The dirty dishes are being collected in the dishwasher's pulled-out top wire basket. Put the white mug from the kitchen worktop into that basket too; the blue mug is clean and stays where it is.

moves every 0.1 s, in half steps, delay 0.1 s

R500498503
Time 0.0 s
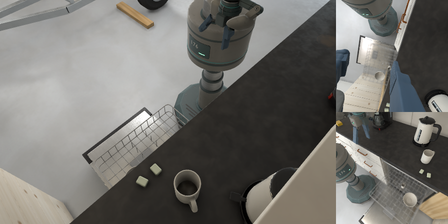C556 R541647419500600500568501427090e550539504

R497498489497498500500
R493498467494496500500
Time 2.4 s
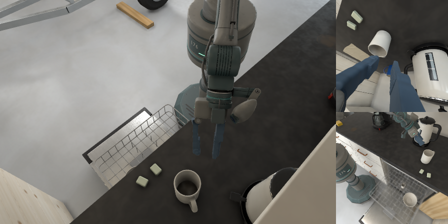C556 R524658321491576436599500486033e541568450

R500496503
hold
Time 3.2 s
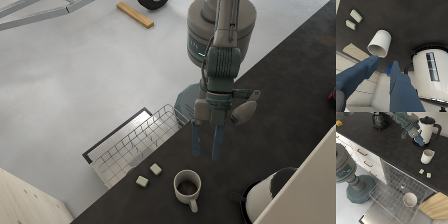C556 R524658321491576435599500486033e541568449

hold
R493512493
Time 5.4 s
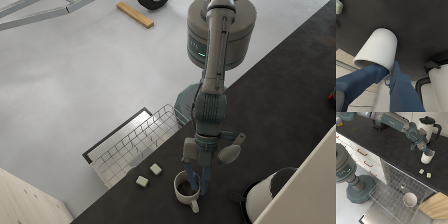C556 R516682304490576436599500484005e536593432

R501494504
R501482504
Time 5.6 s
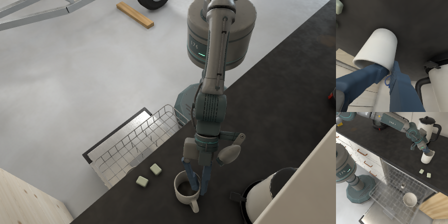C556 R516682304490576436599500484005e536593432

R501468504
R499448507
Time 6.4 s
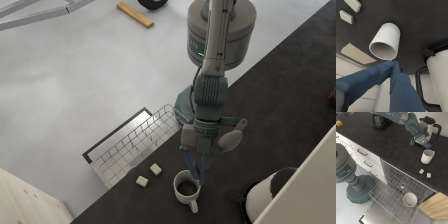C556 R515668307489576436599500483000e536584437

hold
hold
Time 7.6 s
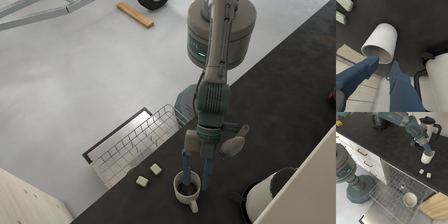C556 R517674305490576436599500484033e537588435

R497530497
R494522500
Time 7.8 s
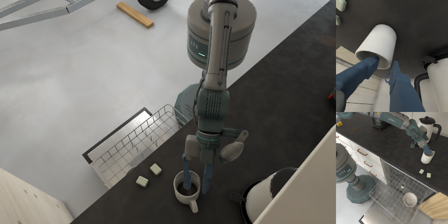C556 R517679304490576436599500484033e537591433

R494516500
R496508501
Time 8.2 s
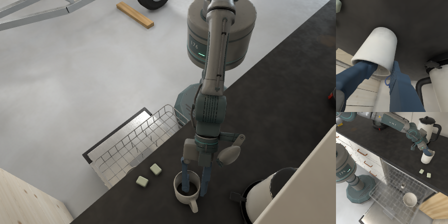C556 R516682303490576435599500484033e536593432

R500496503500500500467
hold
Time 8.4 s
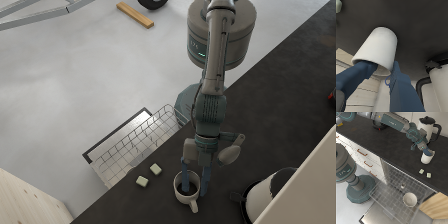C556 R516682303490576435599500484033e536593432

hold
R501496504
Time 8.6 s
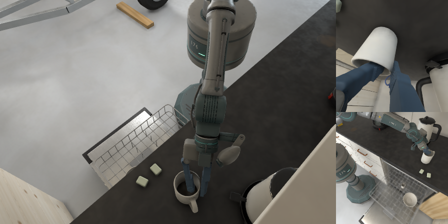C556 R516682303490576435599500484007e536594431

hold
hold
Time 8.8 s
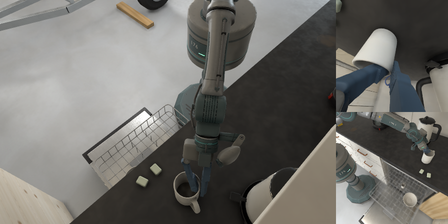C556 R516682303490576435599500484006e536594431

R501492504
R501482504
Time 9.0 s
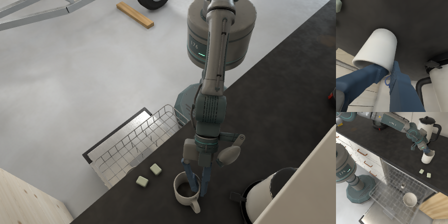C556 R516682303490576436599500484006e536594431

R499464504
R497444508
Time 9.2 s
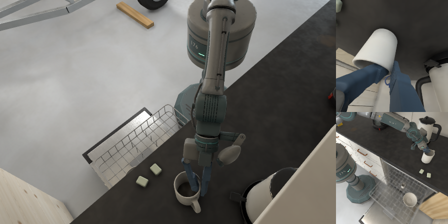C556 R516681303490576436599500484006e536593432

R496436513
R493444518499502501500
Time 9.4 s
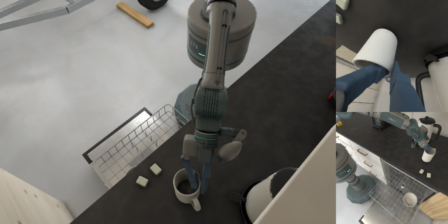C556 R516675304490576435599500484005e536590433

R491460520
R496478513
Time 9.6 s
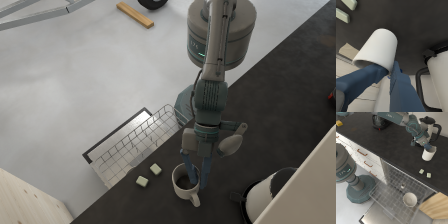C556 R515669305489575435599500483005e536587435

R497490506
hold
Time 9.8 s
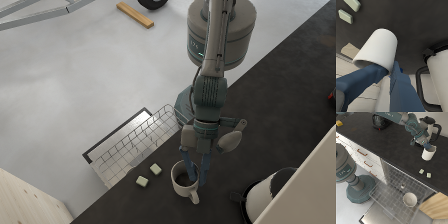C556 R515668306489575435599500483005e536585437

hold
hold
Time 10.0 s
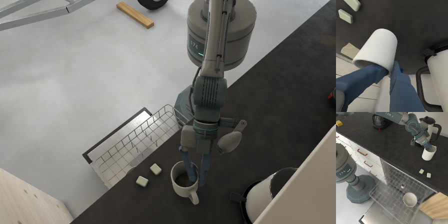C556 R515668306489576435599500483005e536585437

hold
hold
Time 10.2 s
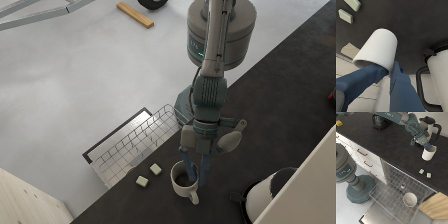C556 R515668306489575435599500483005e536585437

R501492504
hold
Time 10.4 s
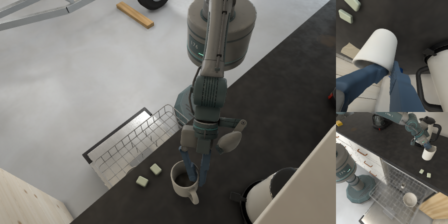C556 R515668306489575435599500483005e536585437

hold
hold
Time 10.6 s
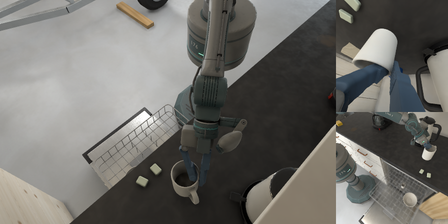C556 R515668306489575435599500483005e536584437

R493492527501502501500
R486490551
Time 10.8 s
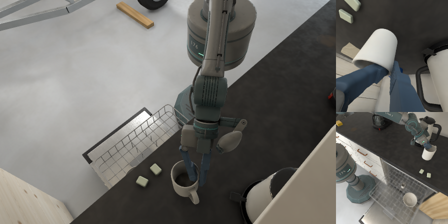C556 R515668306489576435599500483005e536584437

R480484573500504500500
R478486586501504501500
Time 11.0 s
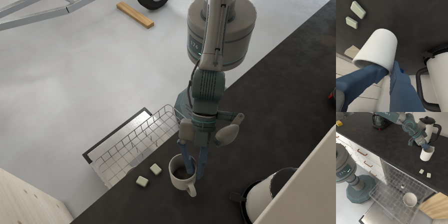C556 R513667313488575435598500482005e536580440

R475488597503504503500
R472492603503506503500
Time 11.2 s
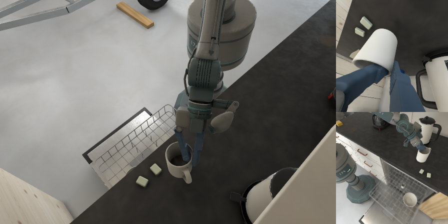C556 R510666322487575436598501481005e535573445

R471496607501508501500
R475500609501506501500
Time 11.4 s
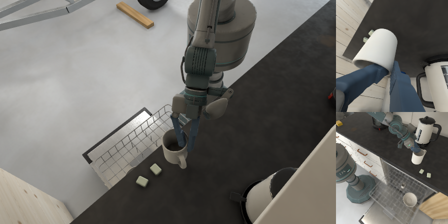C556 R507665333485576436598501478005e535566452

R475506609501506501500
R475512609503508500500
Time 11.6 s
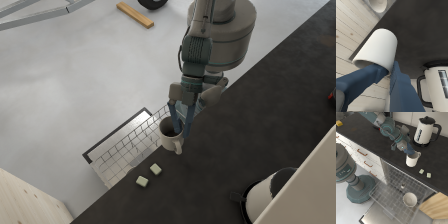C556 R504666345483575436597502476005e535561459

R475522606503508500500
R478530603501508501500
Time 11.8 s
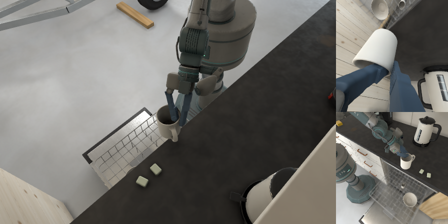C556 R501668356481576437596502473005e534556465

R480540602501510501500
R480548599501510501500
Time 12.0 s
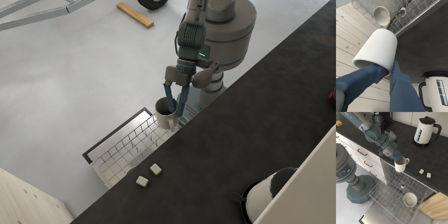C556 R500672367479576438595502470005e534554469

R481558592501508501500
R487566586503508500500
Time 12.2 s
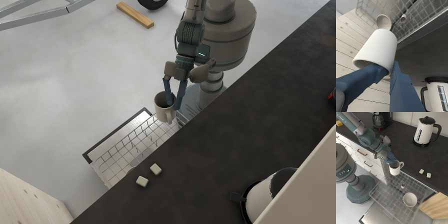C556 R497677377477575439594502467005e533553471

R490576578503508500500
R494580571500508500500
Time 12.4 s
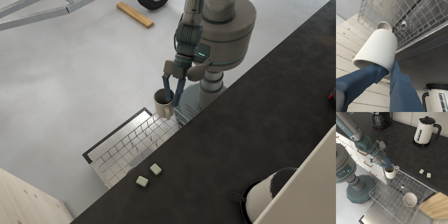C556 R496685385475576440593502464005e531554470

R495586564500506500500
R498590558501506501500
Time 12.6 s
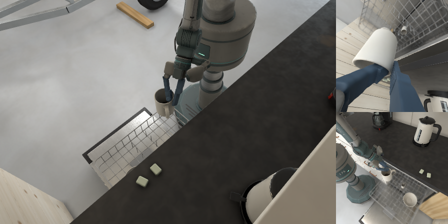C556 R495695392474576440593502462005e528557467

R500594551
R501596547501504501500
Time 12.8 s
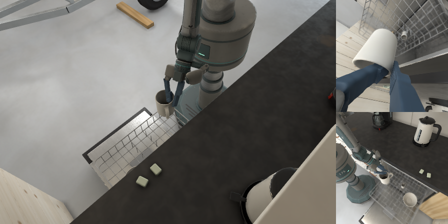C556 R495705398473576441592502460005e524562461

R503598540500504500500
R504600535
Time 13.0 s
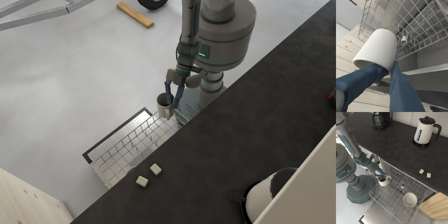C556 R495716402472576441591502459005e519570454

R505600531
R505600528501502501500
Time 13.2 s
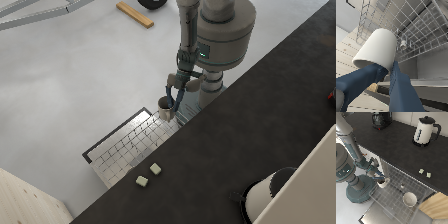C556 R496727406472576441591502459005e515580447

R505602525
R506602523
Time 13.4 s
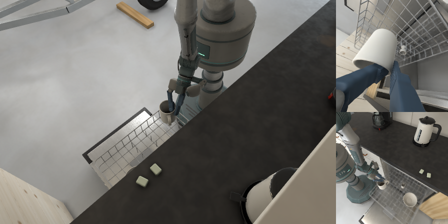C556 R496739408471576442591502458005e511592441

R506602520
R507602518
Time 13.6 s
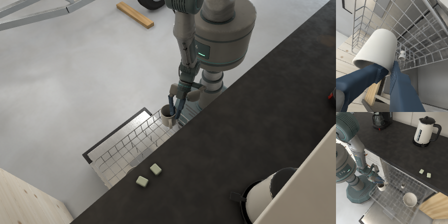C556 R497750410471576442591502458005e509604436

R507602516
R507598513
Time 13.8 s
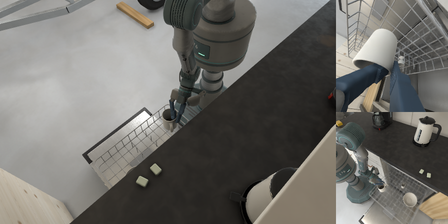C556 R497762412471576442591502458005e507617432

R508584511
R507568510
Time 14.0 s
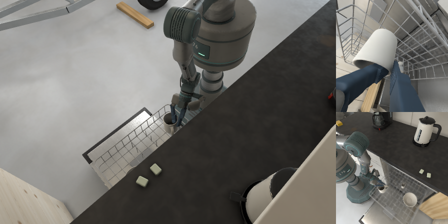C556 R498773413471576442591502458005e506629431

R504550507
R503534506
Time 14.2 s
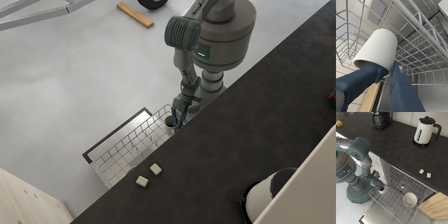C556 R499780414471576442591502458005e506638430

R503516503
hold
